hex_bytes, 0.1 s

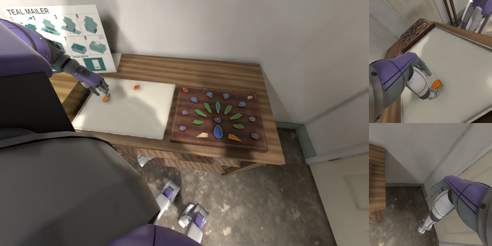R 477 174 -32, 0 100 0, 73 -1 68, 96, tips 15 -12 123, 21 106 124, 4 106 125, -13 107 122. L -405 472 412, 1 100 0, -97 1 23, 28, tips 15 -16 124, 15 -77 126, 7 -43 74, -10 -40 66. Base. Head 37 62. Camera 515, 0 88 47, 100 0 0

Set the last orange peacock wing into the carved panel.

8008008008008008000008008008008008008008008008008008008008008038047FF80580BB44800800800800800800800800800800800800800800800800800
